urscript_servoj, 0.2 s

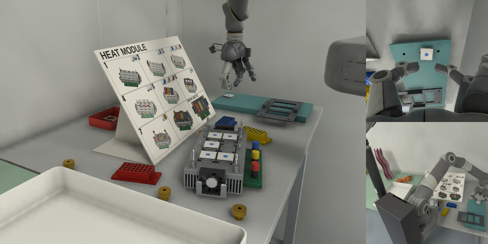R joints -3 62 -38 81 27 60 17, 659 -234 67, 0 -2 -100, 18 -98 2, 34, tips 0 -30 159, 30 125 157, 0 28 160, -30 124 157. Torso joints 845. Base. Camera -67 699 361, 69 -64 -35, -68 -73 0
servoj([-0.0525, 1.0894, -0.6659, 1.4100, 0.4646, 1.0525, 0.2886])
rq_move(198)
set_thumb([0.000, -0.030, 0.159])
set_index([0.030, 0.125, 0.157])
set_middle([0.000, 0.028, 0.160])
set_ring([-0.030, 0.124, 0.157])
set_torso([0.845])
set_base([0.000, 0.000, 0.0000])

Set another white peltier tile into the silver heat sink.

servoj([-0.0546, 1.0906, -0.6625, 1.4188, 0.4778, 1.0308, 0.2903])
rq_move(197)
set_thumb([0.000, -0.030, 0.158])
set_index([0.030, 0.124, 0.156])
set_base([0.000, 0.000, -0.0001])
